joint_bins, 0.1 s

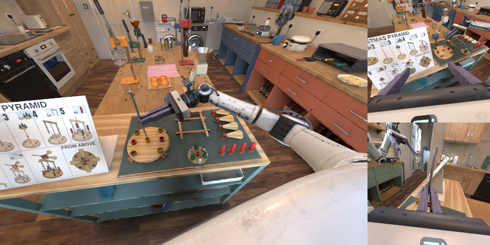R joints 52 38 -56 85 -48 57 -75, 502 -1 168, -3 98 -21, 100 3 0, 7. L joints -21 43 75 138 -70 97 -8, 306 345 261, 65 -51 -56, -54 -83 12, 128. Torso joints 387. Base. Head -21 47. Camera 145 -28 497, 64 -24 -73, -35 -94 0

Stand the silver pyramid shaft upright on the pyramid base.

127 128 128 128 127 127 127 1 128 128 128 128 128 128 128 255 128 128 128 128 128 128
